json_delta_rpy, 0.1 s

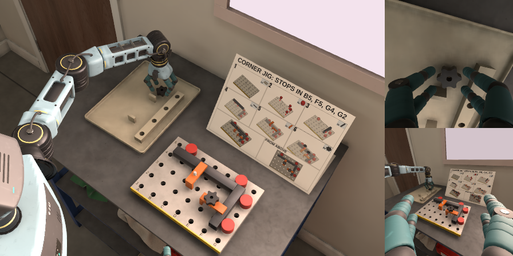R 439 -128 321, 31 94 -15, 95 -32 -2, 112, tips 19 -66 131, 19 66 131, -19 66 131, -19 -66 131. L 436 630 43, 0 0 -100, 86 -52 0, 44, tips 18 30 131, 19 -30 131, -19 -30 131, -19 30 131. Base. Camera 382 -401 1192, 10 58 -81, 99 -16 0

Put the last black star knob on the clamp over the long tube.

{"left": {"position": {"x": -0.1, "y": 0.3, "z": -2.9}, "rotation": {"roll": -0.1, "pitch": 0.1, "yaw": 0.0}}}
